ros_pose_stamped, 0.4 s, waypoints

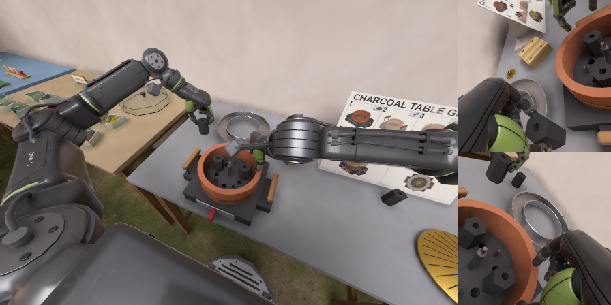R 400 76 153, 6 4 -100, 86 50 7, 33, tips 15 14 124, 15 80 125, 6 43 74, -10 41 63, -21 40 57. L 485 301 171, 3 -4 -100, -39 92 -5, 18, tips 15 -23 124, 15 -69 126, 7 -44 66, -10 -42 59, -21 -41 53. Base. Head 23 48. Camera 96 34 516, 61 26 -75, 39 -92 0
right_pose: {position: {x: 0.4002, y: 0.0759, z: 0.1526}, orientation: {x: 0.498, y: 0.866, z: 0.033, w: 0.014}}
right_gripper: {position: 0.0326}
right_thumb: {thumb_x: 0.0149, thumb_y: 0.0139, thumb_z: 0.1243}
right_index: {index_x: 0.0155, index_y: 0.0797, index_z: 0.1254}
right_middle: {middle_x: 0.0064, middle_y: 0.0432, middle_z: 0.0737}
right_ring: {ring_x: -0.0098, ring_y: 0.0409, ring_z: 0.0632}
right_little: {little_x: -0.0214, little_y: 0.0396, little_z: 0.0570}
left_pose: {position: {x: 0.4853, y: 0.3015, z: 0.1713}, orientation: {x: -0.199, y: 0.980, z: -0.024, w: 0.011}}
left_gripper: {position: 0.0183}
left_thumb: {thumb_x: 0.0152, thumb_y: -0.0229, thumb_z: 0.1242}
left_index: {index_x: 0.0153, index_y: -0.0685, index_z: 0.1255}
left_middle: {middle_x: 0.0067, middle_y: -0.0438, middle_z: 0.0657}
left_ring: {ring_x: -0.0097, ring_y: -0.0419, ring_z: 0.0587}
left_little: {little_x: -0.0213, little_y: -0.0407, little_z: 0.0530}
base: {forward: 0.0000, left: 0.0000, turn_left: 0.000}
head: {pan: 0.397, tilt: 0.839}

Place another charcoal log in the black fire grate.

right_pose: {position: {x: 0.4249, y: -0.0171, z: 0.1699}, orientation: {x: 0.490, y: 0.871, z: 0.032, w: 0.014}}
right_gripper: {position: 0.0330}
right_thumb: {thumb_x: 0.0150, thumb_y: 0.0135, thumb_z: 0.1243}
right_index: {index_x: 0.0155, index_y: 0.0799, index_z: 0.1254}
right_middle: {middle_x: 0.0064, middle_y: 0.0435, middle_z: 0.0743}
right_ring: {ring_x: -0.0098, ring_y: 0.0408, ring_z: 0.0658}
right_little: {little_x: -0.0207, little_y: 0.0396, little_z: 0.0593}
left_pose: {position: {x: 0.4109, y: 0.2389, z: 0.1919}, orientation: {x: -0.106, y: 0.994, z: -0.025, w: 0.003}}
left_gripper: {position: 0.0023}
left_thumb: {thumb_x: 0.0159, thumb_y: -0.0400, thumb_z: 0.1210}
left_index: {index_x: 0.0168, index_y: -0.0526, index_z: 0.1214}
left_middle: {middle_x: 0.0067, middle_y: -0.0446, middle_z: 0.0652}
left_ring: {ring_x: -0.0096, ring_y: -0.0422, ring_z: 0.0584}
left_little: {little_x: -0.0215, little_y: -0.0410, little_z: 0.0532}
base: {forward: -0.0001, left: -0.0002, turn_left: 0.000}
head: {pan: 0.395, tilt: 0.839}
